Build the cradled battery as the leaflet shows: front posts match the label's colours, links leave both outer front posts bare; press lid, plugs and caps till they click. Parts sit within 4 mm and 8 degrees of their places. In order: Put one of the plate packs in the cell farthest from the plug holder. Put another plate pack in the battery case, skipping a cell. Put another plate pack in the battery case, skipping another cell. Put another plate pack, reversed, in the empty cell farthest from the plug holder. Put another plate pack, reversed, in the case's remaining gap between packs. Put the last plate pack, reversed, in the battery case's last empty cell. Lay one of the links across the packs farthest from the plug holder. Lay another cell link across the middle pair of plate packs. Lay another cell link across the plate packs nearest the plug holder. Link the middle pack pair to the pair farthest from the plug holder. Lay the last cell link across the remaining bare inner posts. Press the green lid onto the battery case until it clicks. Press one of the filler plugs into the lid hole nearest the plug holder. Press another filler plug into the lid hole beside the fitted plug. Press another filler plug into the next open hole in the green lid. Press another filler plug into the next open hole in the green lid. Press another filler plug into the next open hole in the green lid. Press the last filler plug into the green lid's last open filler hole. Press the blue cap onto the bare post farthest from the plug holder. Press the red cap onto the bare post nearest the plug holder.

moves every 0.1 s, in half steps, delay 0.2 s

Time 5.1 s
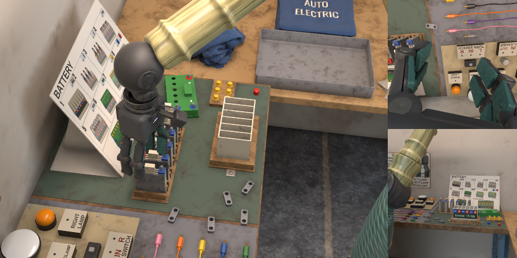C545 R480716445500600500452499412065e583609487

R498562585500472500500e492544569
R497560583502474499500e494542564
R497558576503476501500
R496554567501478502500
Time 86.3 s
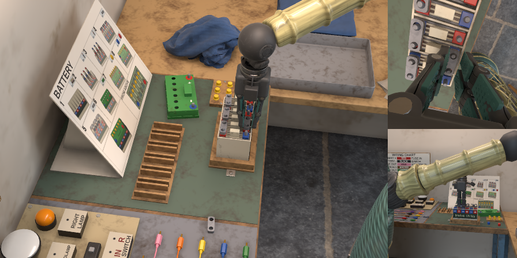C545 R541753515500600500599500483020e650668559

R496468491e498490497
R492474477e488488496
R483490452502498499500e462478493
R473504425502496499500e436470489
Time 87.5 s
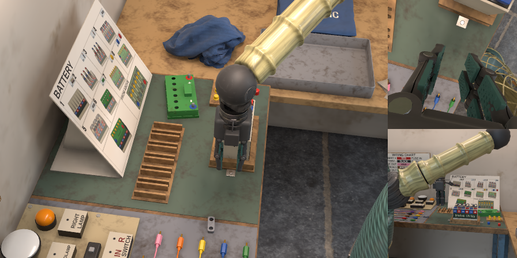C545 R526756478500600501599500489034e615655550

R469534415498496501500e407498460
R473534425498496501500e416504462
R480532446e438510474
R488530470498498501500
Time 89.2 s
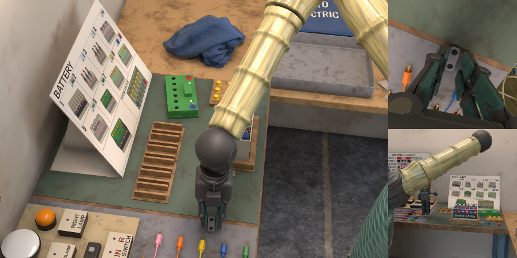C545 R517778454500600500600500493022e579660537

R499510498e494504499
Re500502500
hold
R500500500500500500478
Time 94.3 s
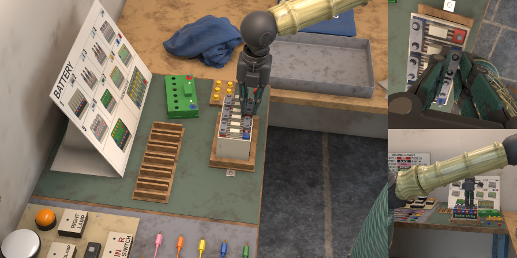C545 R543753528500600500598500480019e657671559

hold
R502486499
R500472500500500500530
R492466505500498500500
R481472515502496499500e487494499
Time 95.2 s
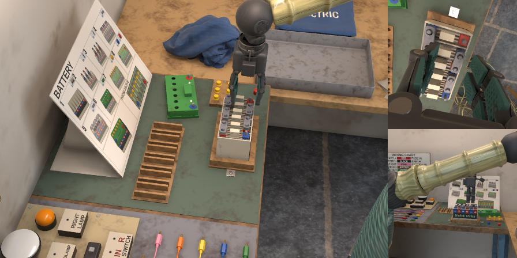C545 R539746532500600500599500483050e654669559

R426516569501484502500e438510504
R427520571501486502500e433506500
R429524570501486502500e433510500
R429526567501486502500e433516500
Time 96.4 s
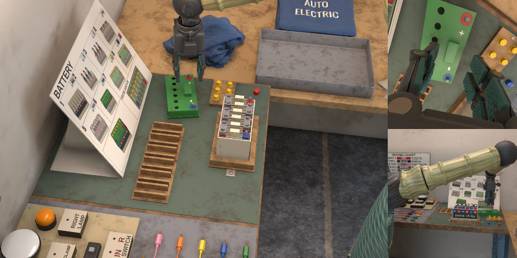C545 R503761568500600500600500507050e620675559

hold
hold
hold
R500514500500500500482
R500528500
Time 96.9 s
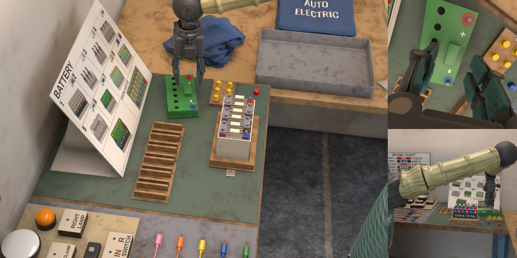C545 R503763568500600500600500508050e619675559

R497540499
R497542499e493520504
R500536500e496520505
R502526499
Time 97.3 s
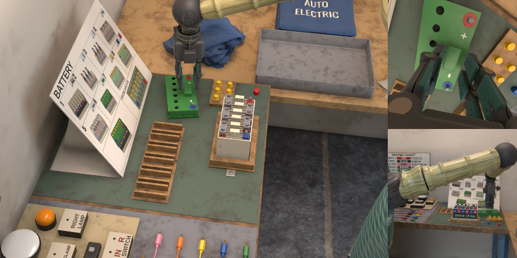C545 R502769568500600500600500508032e617678560

R501512497
hold
hold
R500500500500498500468
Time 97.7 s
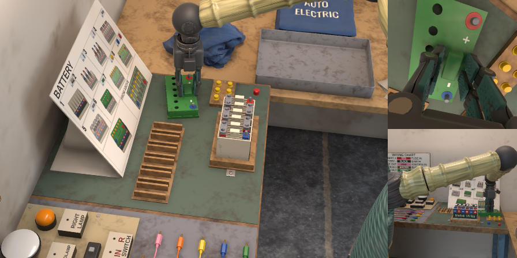C545 R503774568500600500600500508032e617680560

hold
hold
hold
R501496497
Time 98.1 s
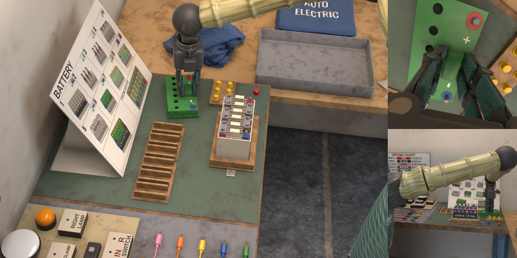C545 R503774568500600500600500508022e617680560

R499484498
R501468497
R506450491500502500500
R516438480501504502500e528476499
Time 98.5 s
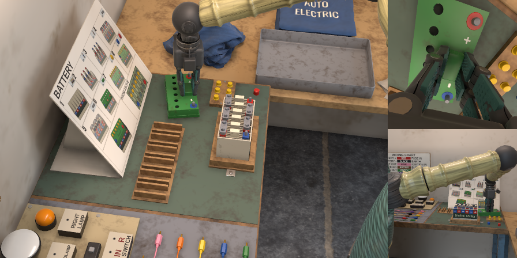C545 R503771568500600500600500508023e618679560

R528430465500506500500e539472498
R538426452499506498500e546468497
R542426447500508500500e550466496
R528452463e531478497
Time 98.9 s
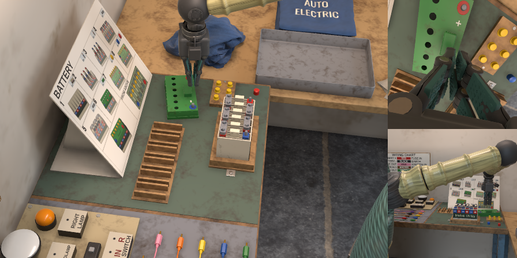C545 R507759563499600500600501505000e623674560

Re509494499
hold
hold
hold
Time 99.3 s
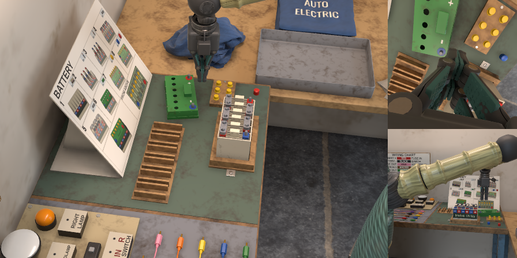C545 R512751557499600501600501502000e630669559

R493506504500498500536
R483520518
R470540534500496500500
R462552544500494500500
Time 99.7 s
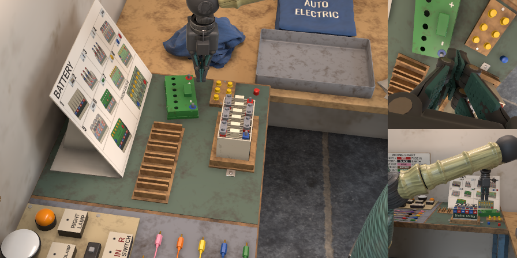C545 R510753559500600500600500503019e628670559

R466558536500494500500e457532504
R476558525500496500500e470534505
R488554515
R494548506503498501500
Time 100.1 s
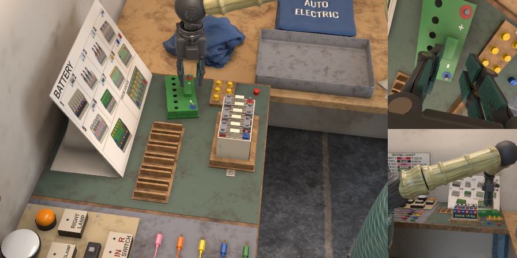C545 R504764566500600499600500507036e621675559

R498534501
R499524498
hold
R502504499
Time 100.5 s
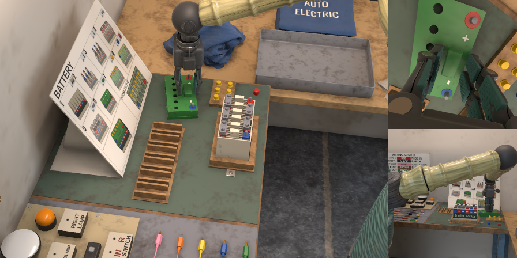C545 R503774568500600500600500508036e617679560

hold
R499498498500500500464
R499498498
hold
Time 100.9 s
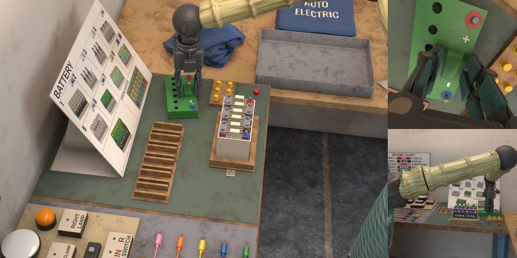C545 R503774568500600500600500508031e617679560

hold
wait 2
R500486500
R502468499
R508450490500502500500e519484500
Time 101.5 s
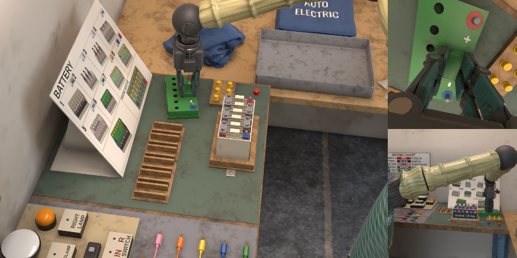C545 R503773568500600500600500508022e617679560

R515438479e528478499
R527428464500504500500e538468497
R538422452500508500500e547464496
R543420446500508500500e552464495
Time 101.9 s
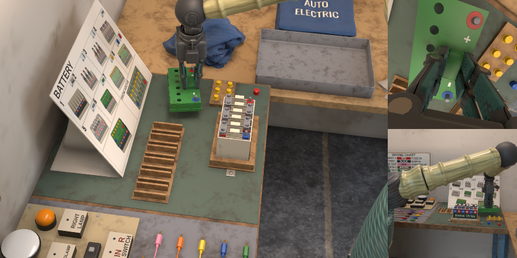C545 R505763565500600500600500507022e620676560

R546424442499508498500e552468495
R550434434499510498500e552474495
R556450428499510498500
R563466424499512498500
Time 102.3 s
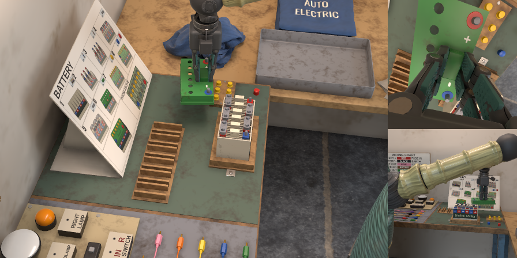C545 R514747553500600501600500500022e632668559

R565482420497512499500e554492498
R565492417497512499500e550500501
R563498421499512498500e546502501
R555500431499510498500
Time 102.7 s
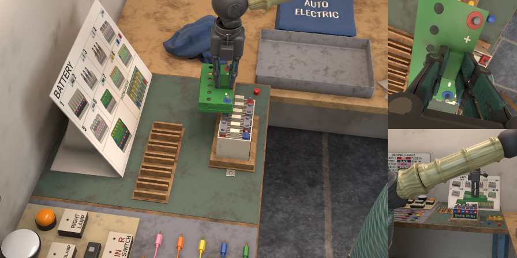C545 R528741537499600501600501491022e644665558

R544506443499508498500
R528516463
R514526481
R504528495
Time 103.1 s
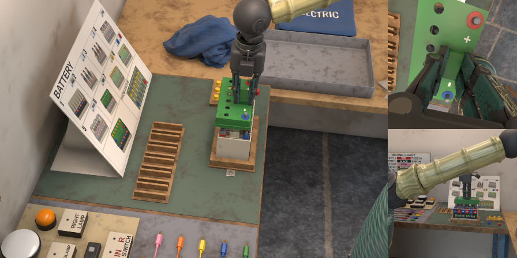C545 R538742523500600501599500485022e652665557

R501524497
R501512497
hold
hold
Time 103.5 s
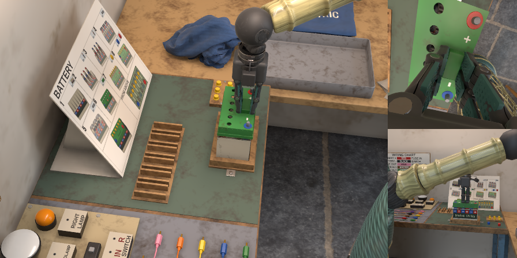C545 R540748522500600500599500484022e652666558

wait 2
R499500498502502503500
R501502497503502505500
R502504496503500505500
R502504496502500503500
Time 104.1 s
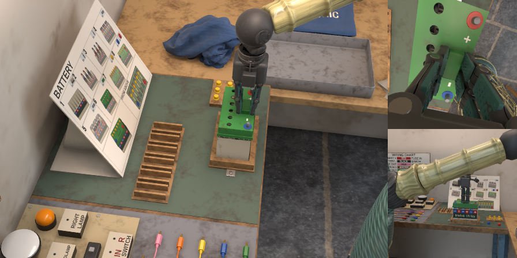C545 R539748522499600501599501484022e652666558

R501504497
R499504498
R497504502
R496502505
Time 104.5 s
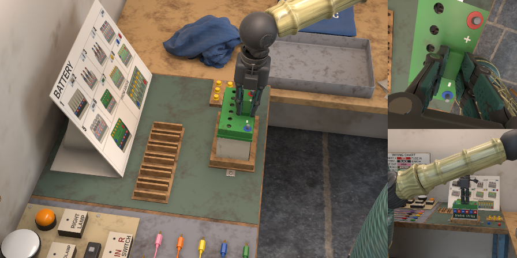C545 R540749521497600502599503484022e653667558

R496500505498500497500
R497502502497502495500
R498508501e492508503
R500514500
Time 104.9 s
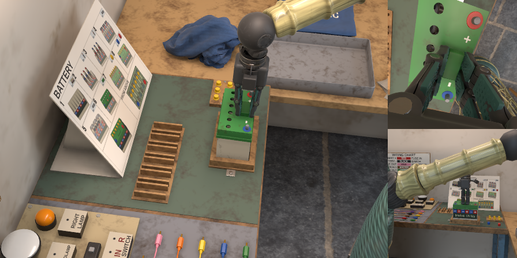C545 R539750522498600501599502484022e652667558

R500518500
R500522500
R500522500
R500522500
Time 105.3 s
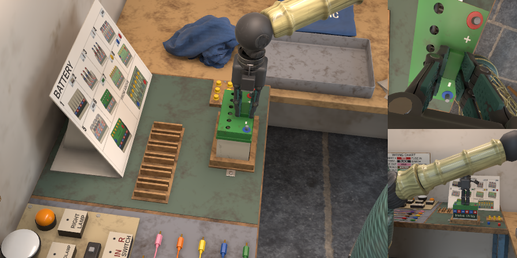C545 R539750522499600500599501484022e651668559

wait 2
R500514500
R500506500
R500500500
R500496500
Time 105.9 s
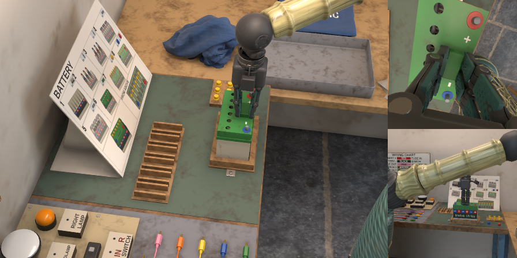C545 R539751522499600500599501484022e651668559

R500494500
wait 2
R500494500500500500510
R500494500500500500506
hold
R499500498
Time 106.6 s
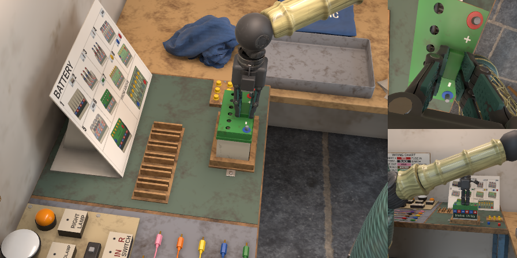C545 R539750522499600500599501484023e651667558

R499494498
R499478498
R499468506500500500504
R495468515
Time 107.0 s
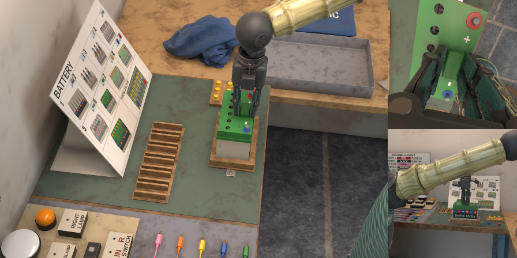C545 R539749522499600500599501484028e651667558

R491478537e506506501
R484492567e506516506
R479506590e502518506
R479514597e497516507
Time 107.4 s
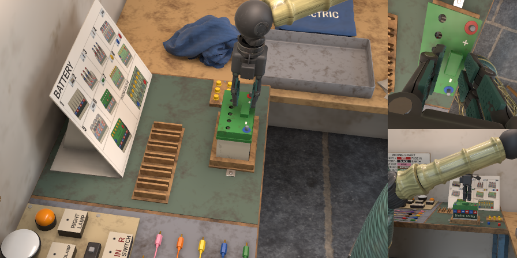C545 R538743528499600500599501484032e653667558

R480522591e493518507
R482534579
R485554565
R487576554
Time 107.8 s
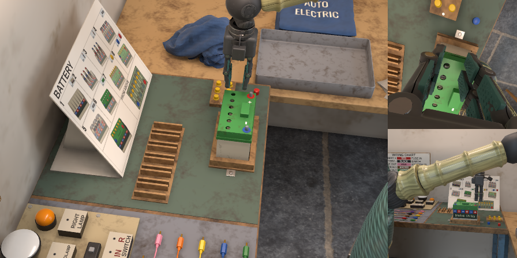C545 R534747548500600499599500484032e652671560

R490582540e483532511
R495572525
R497556514
R499538503
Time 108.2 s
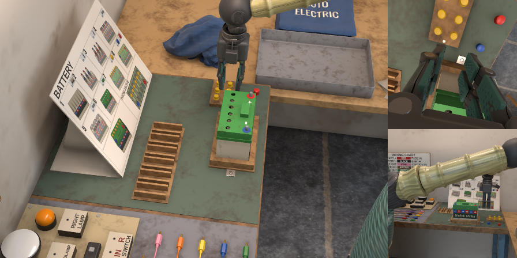C545 R532760558500600500599500484032e649675561

R499522498
hold
hold
hold
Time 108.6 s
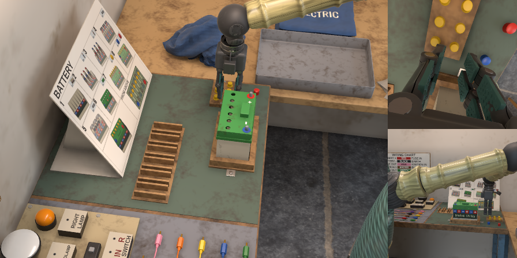C545 R531770560500600500599500484032e647678562

hold
hold
R498498497
hold
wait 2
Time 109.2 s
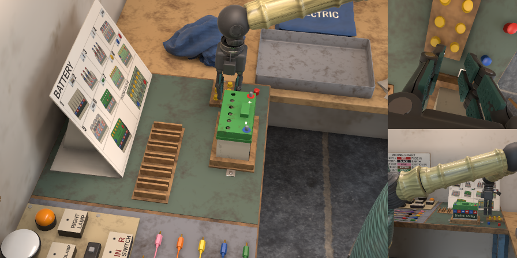C545 R531770560499600500599501484032e647678562

R501508502500500500489
R500518504499500498500
R499528503
R498532501
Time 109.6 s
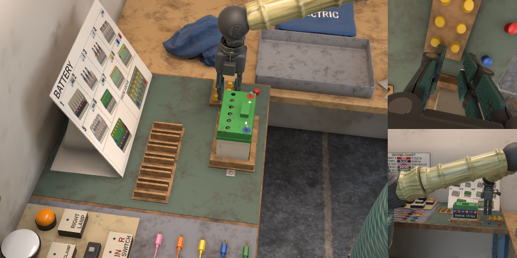C545 R531771560500600500599500484022e647678562

R500526500
R500516500e499512503
R499508498
hold
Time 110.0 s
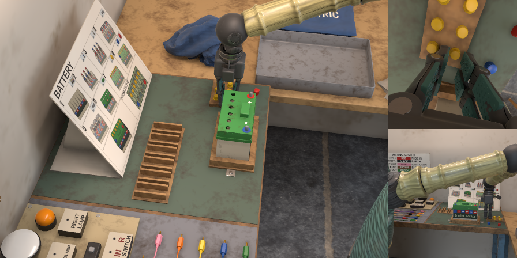C545 R531777561500600500599500484021e645680563

hold
R502498499500500500479
hold
hold
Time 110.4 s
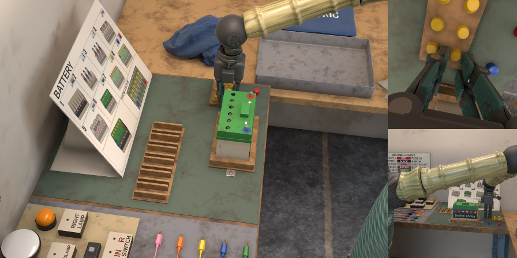C545 R531778561500600500599500484015e645681563

hold
R499496498
R499484498
R501466497
R501442490
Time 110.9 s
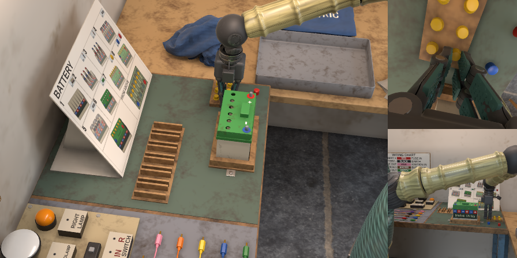C545 R531776561500600500599500484012e645680563

R501422480e515476493
R501410468e516472492
R501406457e512468490
R502412444e510466489
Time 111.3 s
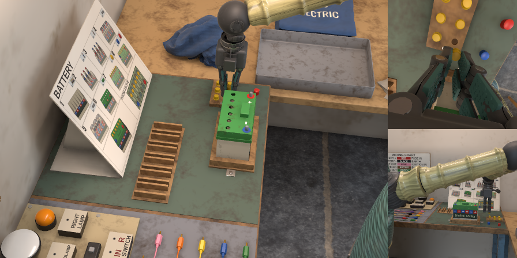C545 R531764558500600500599500484012e648677562

R503422431e504466488
R503440427e498468489
R502462430e495476492
R501484447
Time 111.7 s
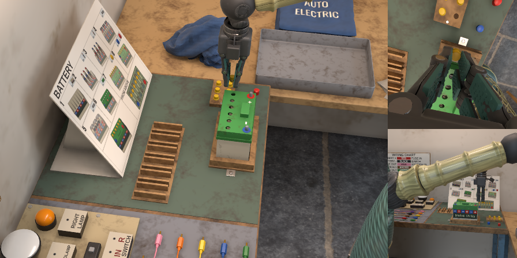C545 R532744544500600500599500484012e650668559

R501502468
R500516486
R501522494500500500500
R501516497
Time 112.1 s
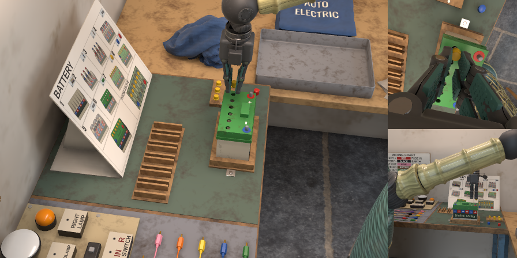C545 R532744536500600500599500484012e649666558

hold
hold
hold
R499504498
R497510499
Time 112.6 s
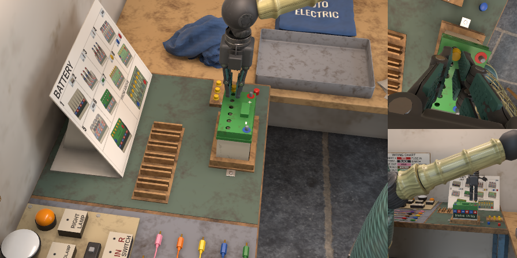C545 R532746536500600500599500484012e648667558

R499514498
R499516498
R499518498
R499520498
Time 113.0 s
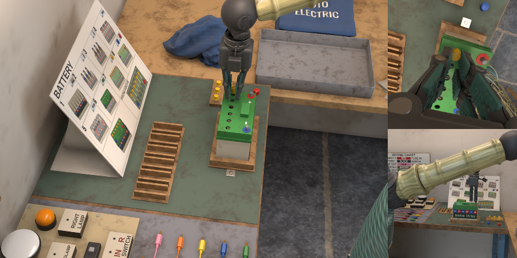C545 R532748536500600500599500484012e648667559

R499520498
R500528500
R500528500
Re500520507
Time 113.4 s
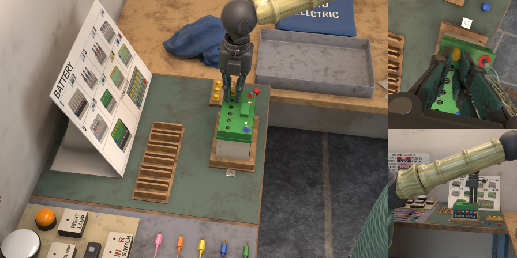C545 R532750535500600501599500483012e647667559

R500516500
R500508500
R499502498
R499496498
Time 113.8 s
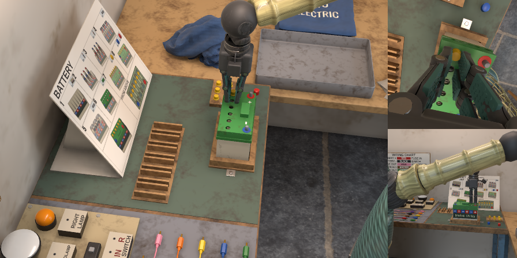C545 R532750536500600502599500484012e647668559

hold
hold
R499496498500500500510
R499496498500500500506
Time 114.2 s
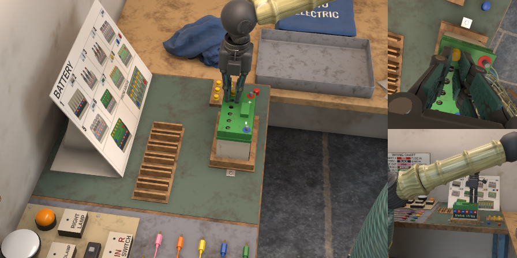C545 R532750536500600500599500484012e647668559

hold
hold
R500492500
R499478498
